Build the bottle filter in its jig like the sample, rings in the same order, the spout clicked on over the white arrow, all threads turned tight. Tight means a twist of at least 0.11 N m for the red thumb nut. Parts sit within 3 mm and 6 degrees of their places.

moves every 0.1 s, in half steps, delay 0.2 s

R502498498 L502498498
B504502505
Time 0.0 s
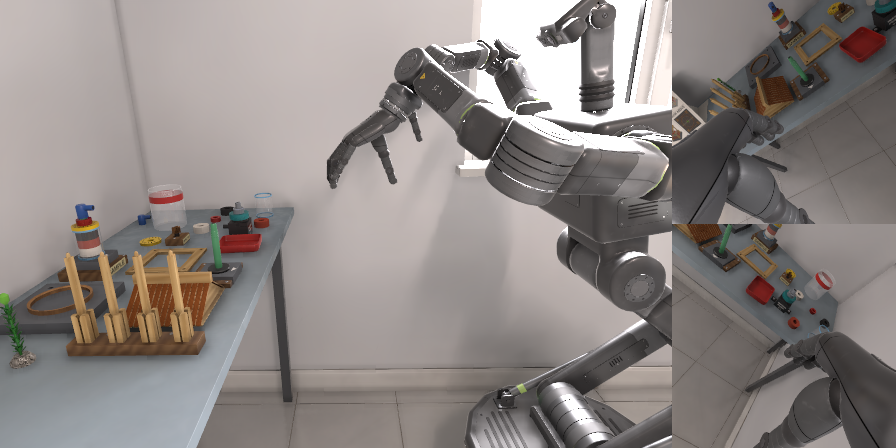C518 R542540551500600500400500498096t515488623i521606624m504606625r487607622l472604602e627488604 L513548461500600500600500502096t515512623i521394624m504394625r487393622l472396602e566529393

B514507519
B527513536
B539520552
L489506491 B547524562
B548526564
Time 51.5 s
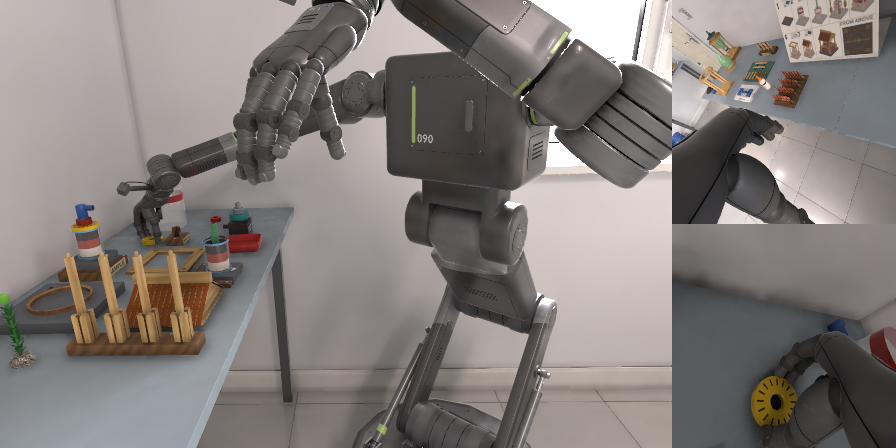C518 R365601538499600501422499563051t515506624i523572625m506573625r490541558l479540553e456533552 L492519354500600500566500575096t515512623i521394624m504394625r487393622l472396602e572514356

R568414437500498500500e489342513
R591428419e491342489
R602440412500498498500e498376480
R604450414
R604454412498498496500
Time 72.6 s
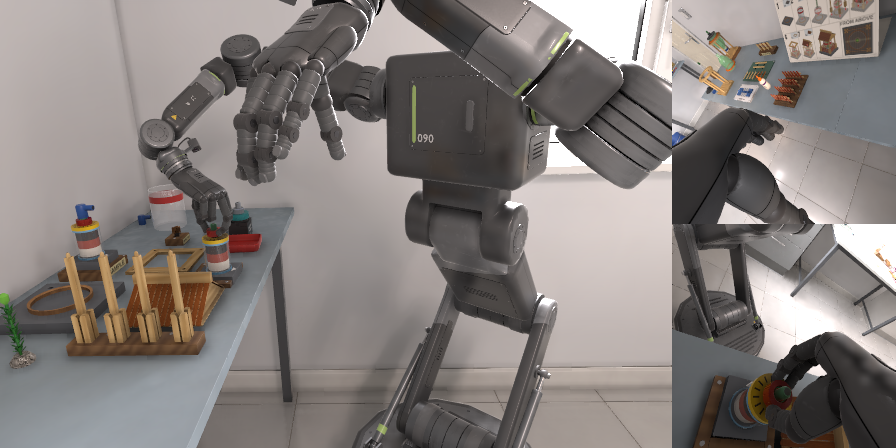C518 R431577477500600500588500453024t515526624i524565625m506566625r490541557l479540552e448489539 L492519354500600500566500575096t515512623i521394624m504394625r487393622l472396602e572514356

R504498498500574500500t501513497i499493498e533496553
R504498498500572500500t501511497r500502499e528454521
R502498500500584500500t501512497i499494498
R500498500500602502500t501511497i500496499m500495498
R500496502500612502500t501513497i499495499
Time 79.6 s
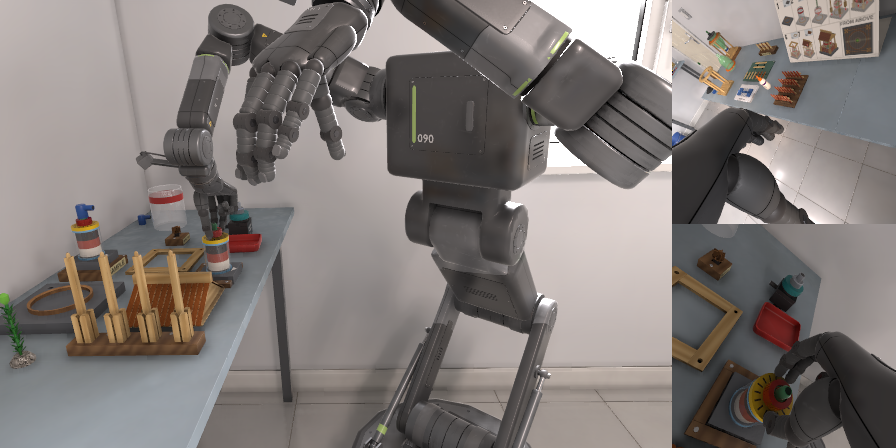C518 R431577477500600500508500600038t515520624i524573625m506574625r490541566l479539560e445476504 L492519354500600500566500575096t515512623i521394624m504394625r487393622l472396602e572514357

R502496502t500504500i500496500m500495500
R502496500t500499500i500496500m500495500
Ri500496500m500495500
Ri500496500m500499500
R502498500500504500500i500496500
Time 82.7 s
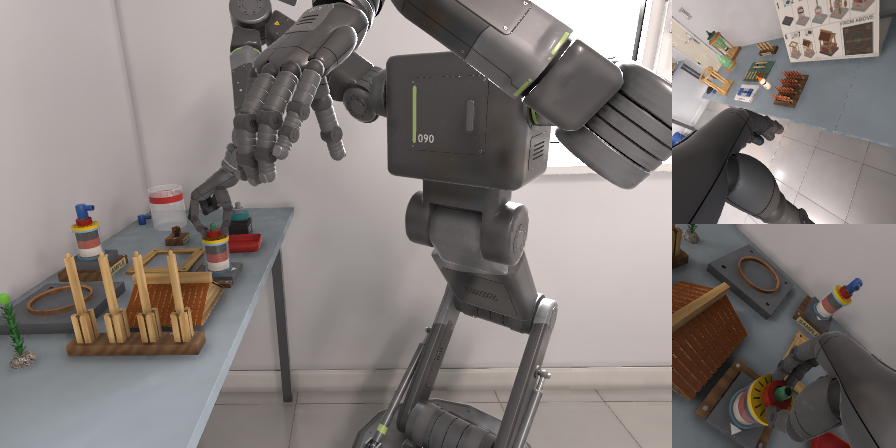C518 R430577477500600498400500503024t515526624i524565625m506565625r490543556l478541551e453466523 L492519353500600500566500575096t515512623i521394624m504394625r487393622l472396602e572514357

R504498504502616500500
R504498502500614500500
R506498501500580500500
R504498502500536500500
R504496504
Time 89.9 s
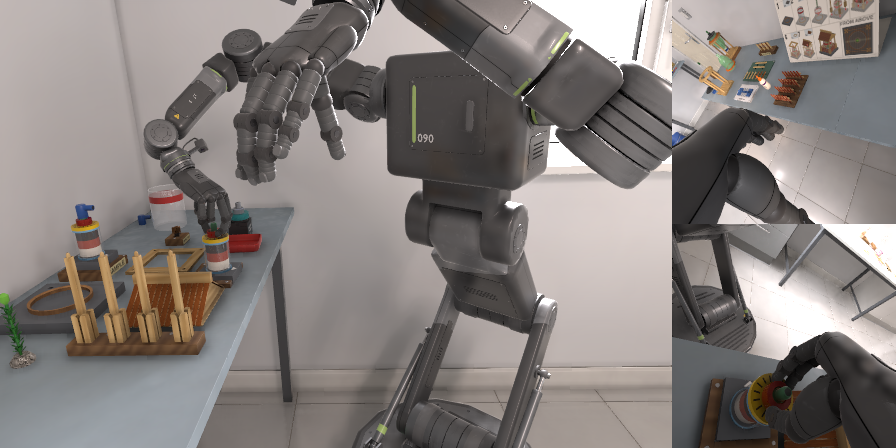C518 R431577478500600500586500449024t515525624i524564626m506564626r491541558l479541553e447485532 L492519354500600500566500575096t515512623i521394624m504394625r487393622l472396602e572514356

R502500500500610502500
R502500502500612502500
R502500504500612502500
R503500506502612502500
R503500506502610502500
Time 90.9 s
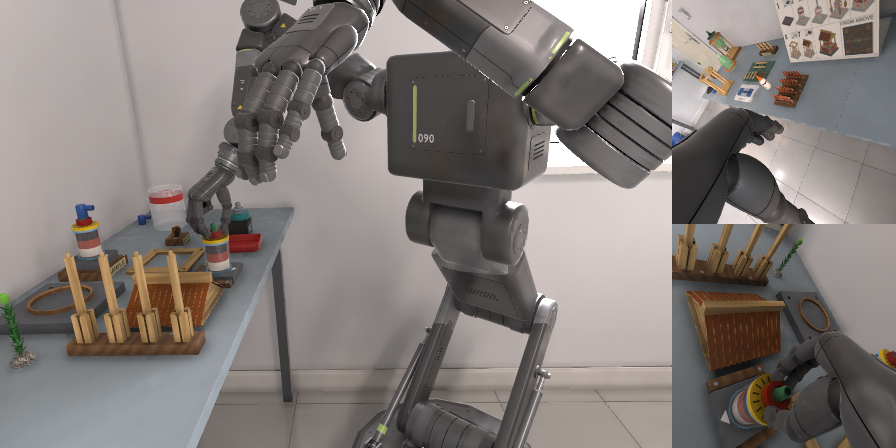C518 R430578477500600499416499445024t516525624i524564626m506563625r490542556l478542551e459466537 L492519353500600500566500575096t515512623i521394624m504394625r487393622l472396602e572514357

R504504504502610502500e460536439
R504504504502610500500
R507504505502610498500e467544449
R507502505502612500500e471540448
R506502503502604500500
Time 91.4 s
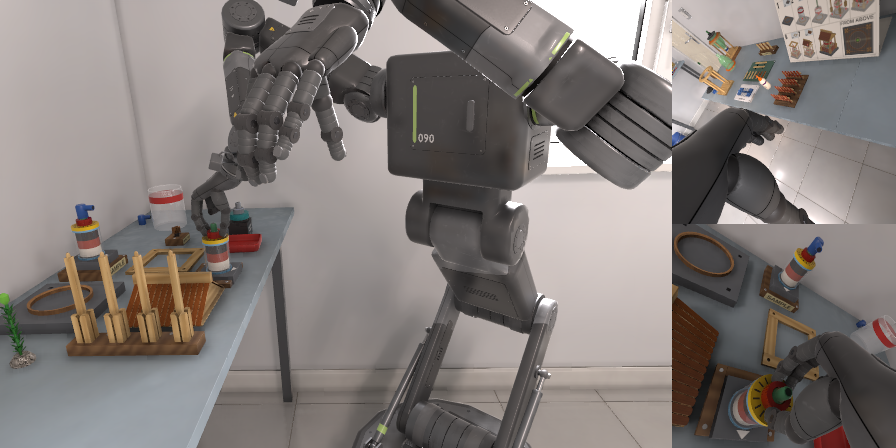C518 R430578477500600499413500550024t515524624i524563625m506562625r490543556l478542551e448472518 L492519353500600500566500575096t515512623i521394624m504394625r487393622l472396602e572514357

R506502501500566500500
R506502501500526498500
hold
hold
R504498500500494500500t500512497i499494498m500495498
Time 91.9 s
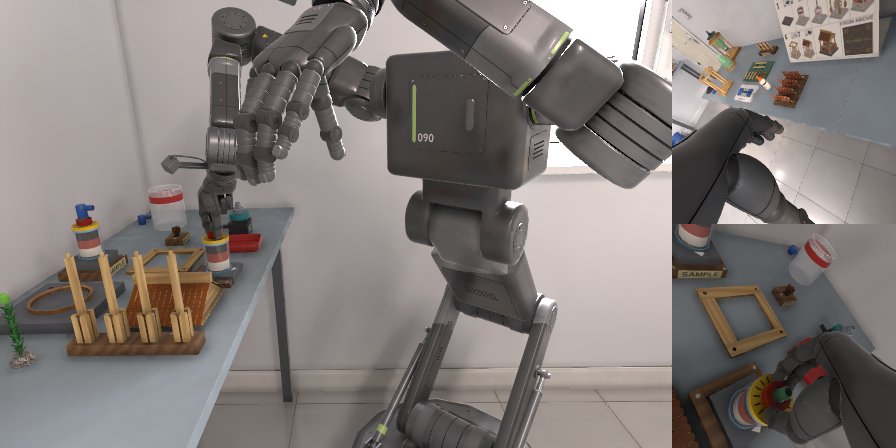C518 R431578477500600500449500586024t515524624i524563625m506563625r490543556l478542551e445476512 L492519354500600500566500575096t515512623i521394624m504394625r487393622l472396602e572514357

R502494500502490500500t500504499i500498499m500498499
R502494500500482500500t500499500i500501500m500501500
R502494500500470500500t500499500i500501500m500501500
R502494498500446500500t499498500i500502500m500502500
R502496498500424500500t499498500i500502500m500502500
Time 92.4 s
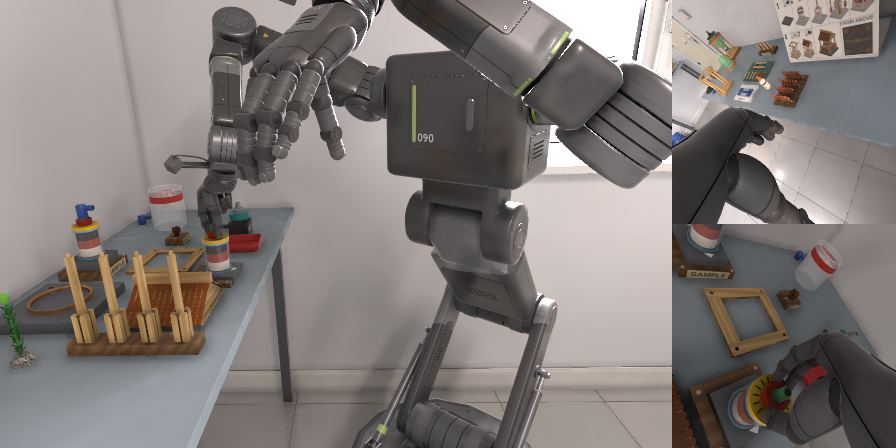C518 R431578478500600500441500581027t517523624i524565625m506564625r490543556l478542551e446476512 L492519354500600500566500575096t515512623i521394624m504394625r487393622l472396602e572514357

R502496500500412500500t499495500i500507500m500507500r500499501l500499501
R504498500500418500500t499496500i500508500m500509500r500499502
R504498500498446502500t499499500r500498506l501498505
R502498500498480502500r500499504l501499504
Rl500499503
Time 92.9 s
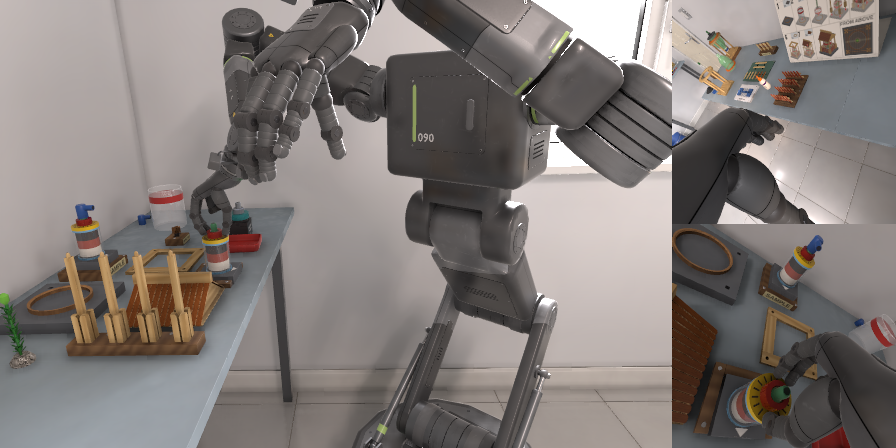C518 R431577477501600500404501527040t515518624i524573625m506572625r490542557l478541552e449475525 L492519354500600500566500575096t515512623i521394624m504394625r487393622l472396602e572514357

R502496498m501500500r500498503l501499503
Rt500504500i499497500m501498500r500499505l500499504
R502496498t500505500i499495500m500495500
R502496498t500505500
R502496498t500504500i500496500m500495500
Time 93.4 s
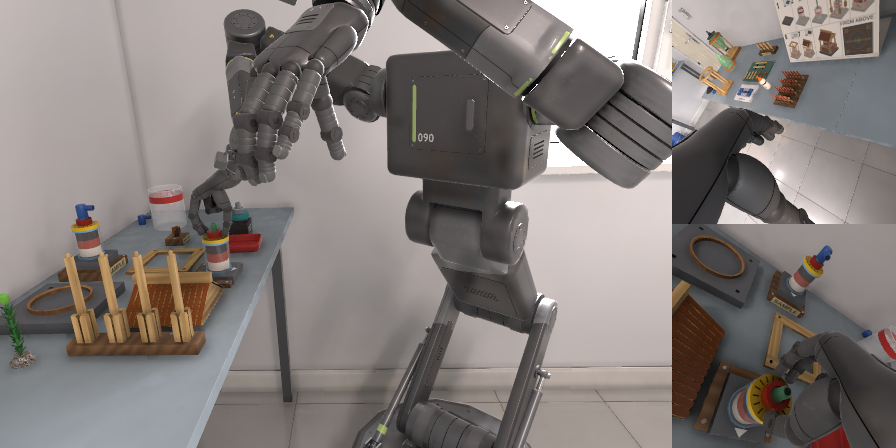C518 R431577477500600500403500524037t515521624i524573625m507573625r490539565l479539558e449475528 L492519353500600500566500575096t515512623i521394624m504394625r487393622l472396602e572514357

Rt500499500i500496500m500495500
Ri500496500m500495500
Ri500496500m500495500
Ri500496500m500501500
R504498500i500495500m500501500
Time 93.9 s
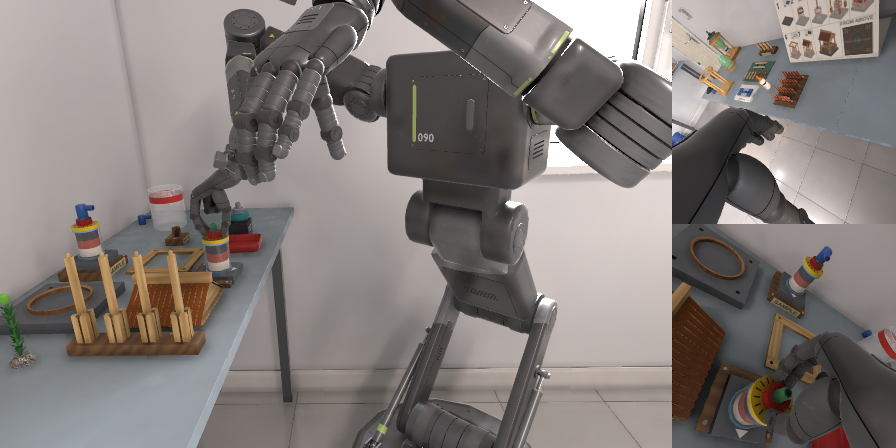C518 R430577477500600500403500524029t515522624i523566625m506566625r490540566l478539559e449475527 L492519354500600500566500575096t515512623i521394624m504394625r487393622l472396602e572514357

R504502500t501504499i500499499m500498499
R504504500502506500500t501510498i499497498m500494498r500501498l501501499
R504504500502538500500t501513498i499495498m500493498r500500497l501501497e490498455
R504502500500568500500t501513498i499494499m500493498
R504498500500560500500t501514497i499493498m500492497r500500497l501500497
R504496502500536500500t502514497m499491497r500500497
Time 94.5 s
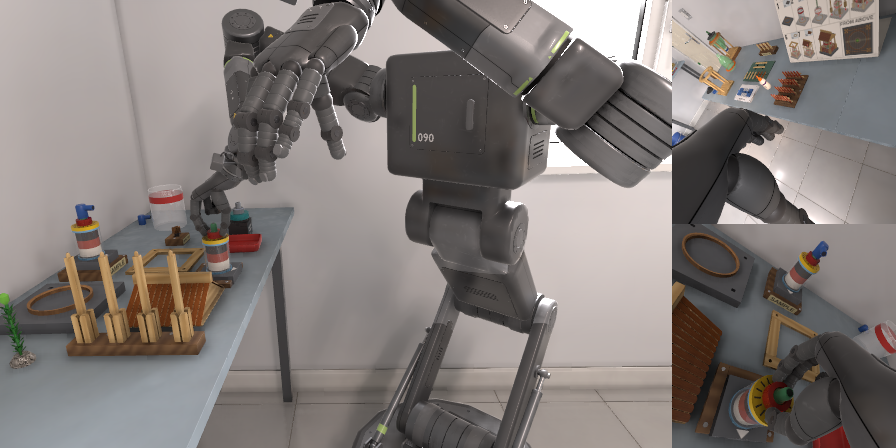C518 R430578477500600500406500534026t515524624i523564625m506565625r490540564l479539558e448475523 L492519354500600500566500575096t515512623i521394624m504394625r487393622l472396602e572514357

R504496502500536500500l500500498
R504494502500544500500t503511498i499494499m499492498r500500497l500500498
R504496500500532500500t502509498i499496499m500493498l500500498
R504496500500514500500t505511498i499496499m500492497r500501497l500501498
Rt505513497i499495499m500491496l500501498
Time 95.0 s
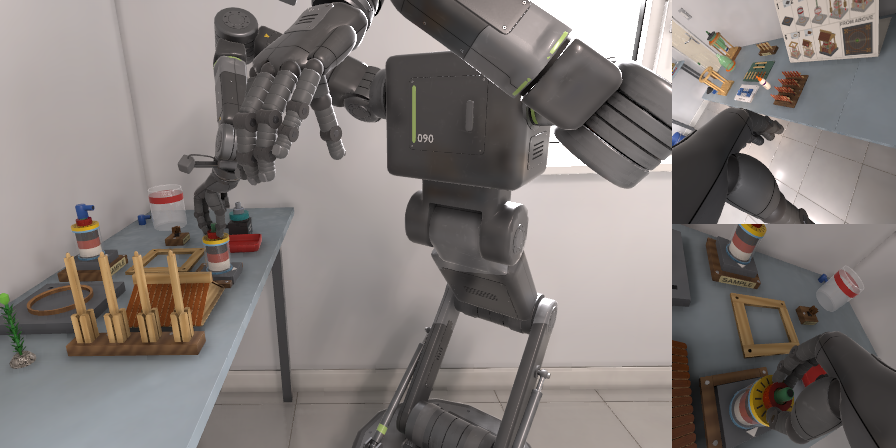C518 R430577477500600500430500571025t513525624i524563625m506566626r490540560l479540554e446476515 L492519354500600500566500575096t515512623i521394624m504394625r487393622l472396602e572514357

Rt506515496m499490496
Rt504511498i500496499m499493497 L508500499500502500500
R502496502500498500500t501504499i500499499m500498499 L531506491500510500500e537502487
R502496502500496500500t500499500i500501500m500501500r500500501l500500501 L560514480500522500500e576510475
R504494502500496502500t500499500i500502500m500502500 L597524467500536500500e616528471
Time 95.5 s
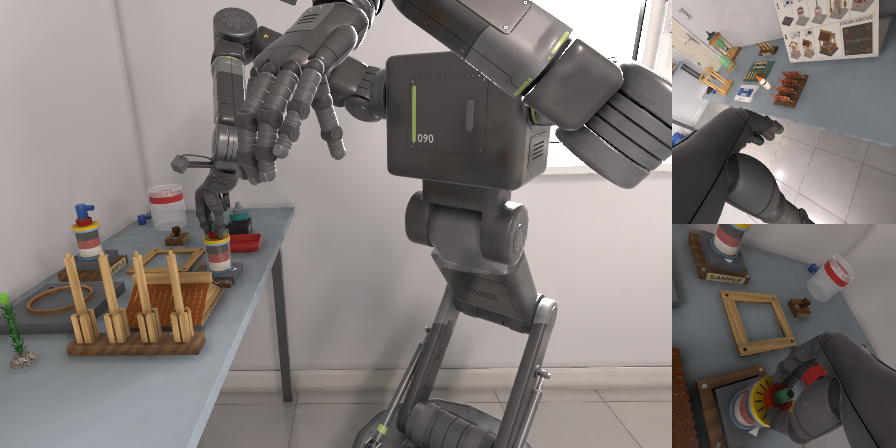C518 R430577477500600500434500575024t513524624i524563625m506565625r490541557l479541552e446476514 L492519354500600500566500575096t515512623i521394624m504394625r487393622l472396602e572514356

R504490500500496502500t500499500i500503500m500503500 L623534458500546500500
R504474500t500498500i500503500m500503500 L636534453500550502500
R504452500t500495500i500507500m500507500r500500501l500499501 L636536455502552500500
R506418499500496500500t501490500i500513500m500511500r500500503l501498503 L636536455502552500500
R514388499500490500500t502487500i500516500m500514500r500500504 L636536453500552500500
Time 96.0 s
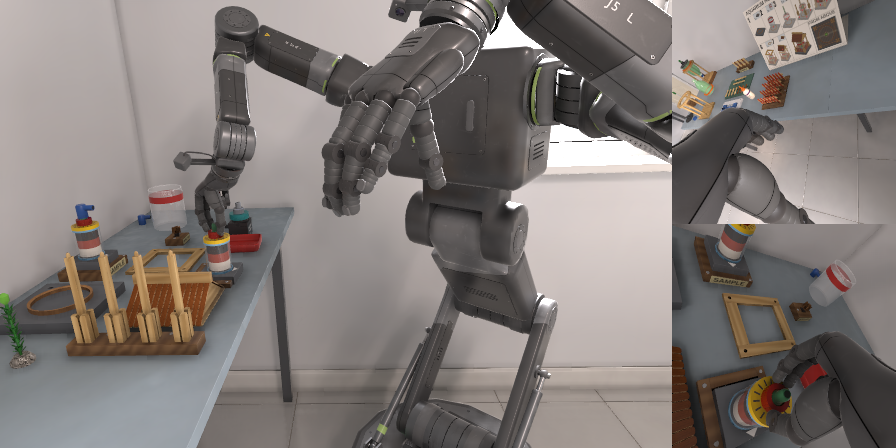C518 R431575477500600500431500573030t512522624i524566625m507568625r490541558l478541553e447475515 L517526344500600500587500550096t515512623i521394624m504394625r487393622l472396602e603522351

R526372496500480500500t502492500i500512500l501499503 L636536453500552500500
R537370490502470500500 L636536453500554500500
R547374488502462500500i500503500r500500502l500500502 L632536455500554500500
R555378485500456500500l500500502 L630536456500552498500
R563380482500448498500r500500502 L630536454500552498500
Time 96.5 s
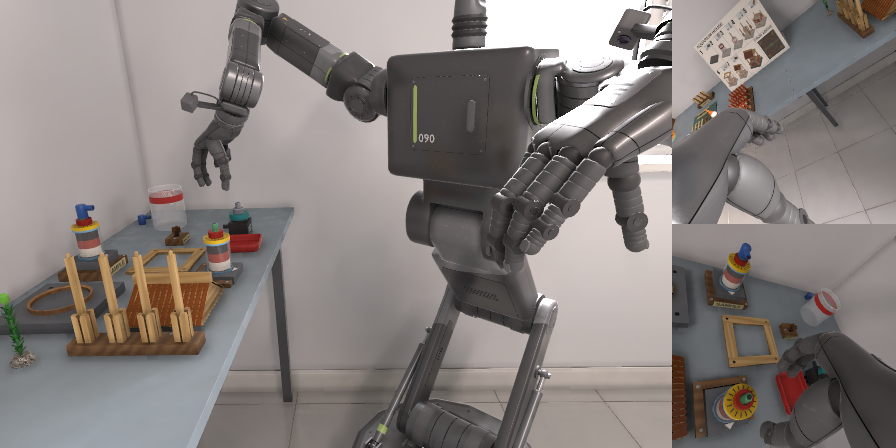C518 R436547475500600500422500563059t514509624i524583625m507584625r491541562l479538557e457463529 L552536332499600500600501504096t515512623i521394624m504394625r487393622l472396602e637525358

R569384482502444498500r499500502l500500501 L620534457500548500500
R569390482502444500500l500500501 L595526467500538500500
R563398482500446500500l500501501 L564518478500528498500
R549420487500456498500r500500501e519502528 L531510489
R531446491500470498500e508504517 L506504497500506498500
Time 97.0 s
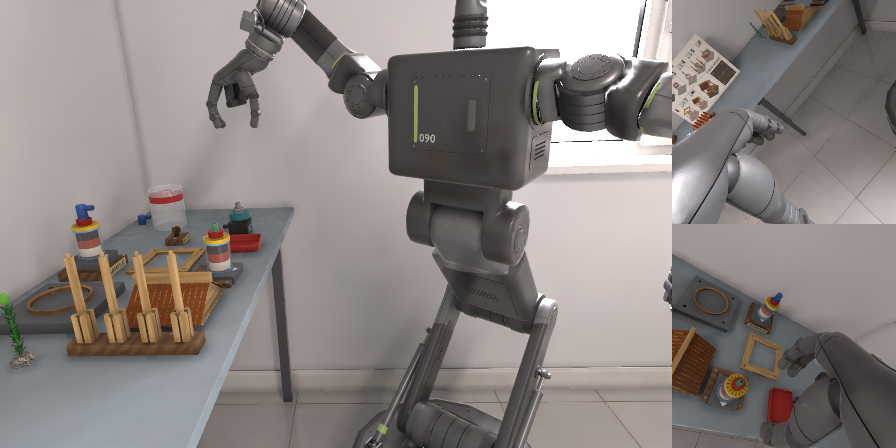C518 R453516470499600500402499521060t514509624i524584625m507584625r490540565l479538559e470456543 L584545320498600500593502463096t515512623i521394624m504394625r487393622l472396602e649522364

R512474495500486498500
hold
L498498500500500498500
hold
hold
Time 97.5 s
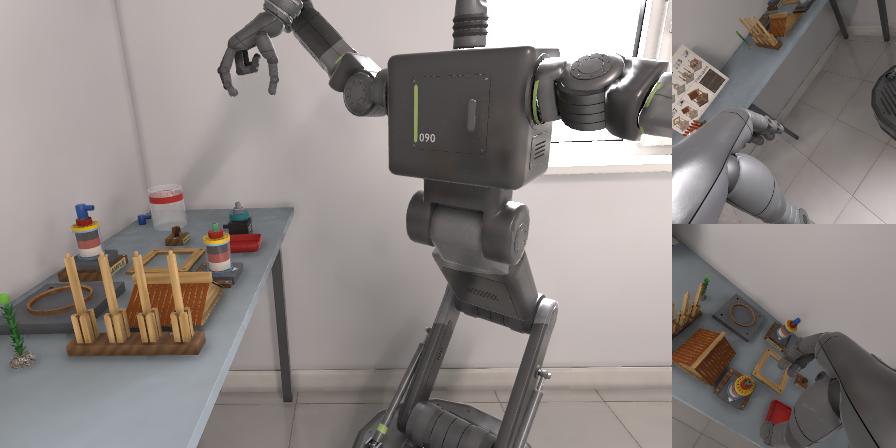C518 R461503468500600500400500498060t514509624i524584625m507584625r490540566l479539559e473456547 L588546319499600500590501456096t515512623i521394624m504394625r487393622l472396602e649522364

hold
R494502501 L496498500
R492502501 L496496500
R492502501 L496496500
hold
hold
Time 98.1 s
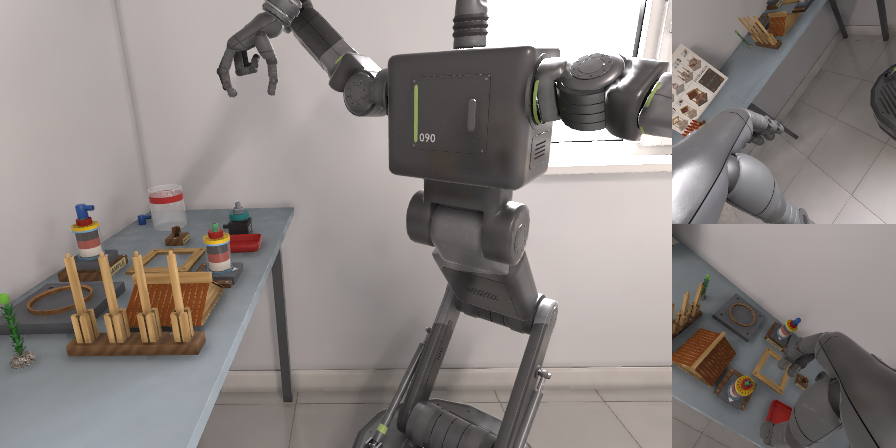C518 R460504468500600500400500498060t514509624i524584625m507584625r490540566l479539559e473457547 L588546319500600500590500456096t515512623i521394624m504394625r487393622l472396602e648522364

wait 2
B501500497
B501499492
B502499486
B503499482
B504499477
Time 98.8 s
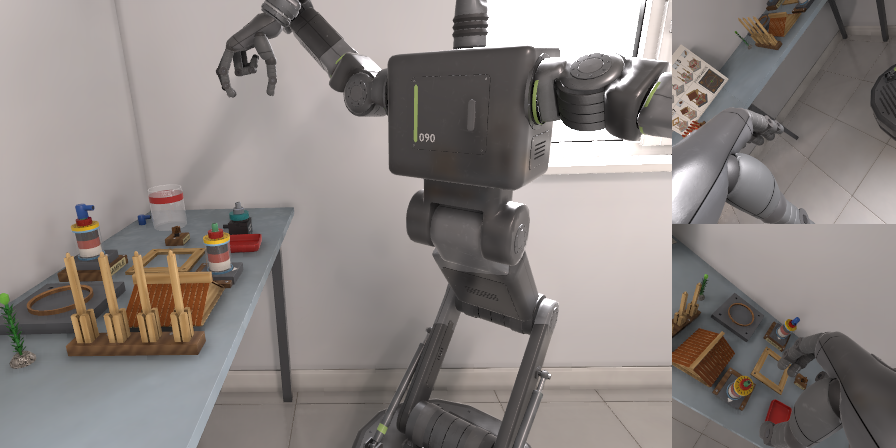C518 R460504469500600500400500499060t514509624i524584625m507584625r490540566l479539559e473457548 L586546318500600500589500455096t515512623i521394624m504394625r487393622l472396602e647522363

B504498473
B505498468
B506497464
B506497459
B507497455
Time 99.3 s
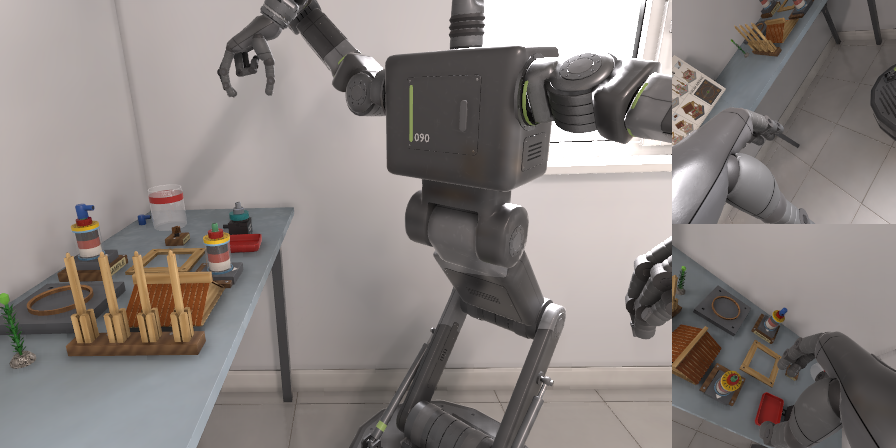C518 R458504478500600500400500508060t514509624i524584625m507584625r490540566l479539559e479457555 L570546316500600500585500447096t515512623i521394624m504394625r487393622l472396602e635522355

B507497451
B508496447
B509496442
B510495439
B510495436
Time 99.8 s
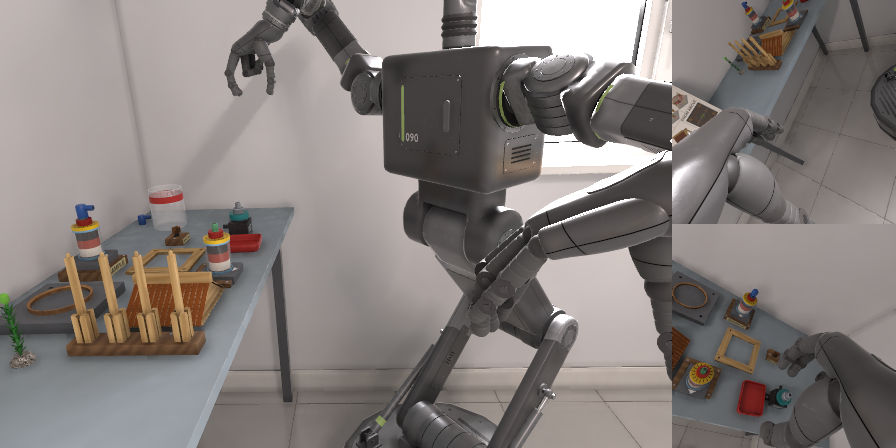C518 R457504495500600500403500525060t514509624i524584625m507584625r490540566l479539559e490457567 L539546316500600500575500434096t515512623i521394624m504394625r487393622l472396602e610522343

B510495433
B511495429
B511495426
B512494423
B512494422
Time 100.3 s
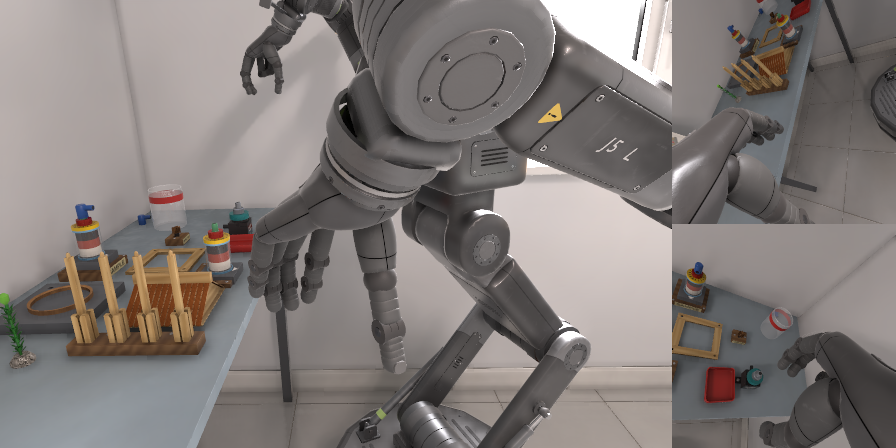C518 R459504518500600500412500548060t514509624i524584625m507584625r490540566l479539559e510457580 L497546325500600500556500417096t515512623i521394624m504394625r487393622l472396602e571522334

B512494420
B512494417
B513493416
B513493415
B513493413
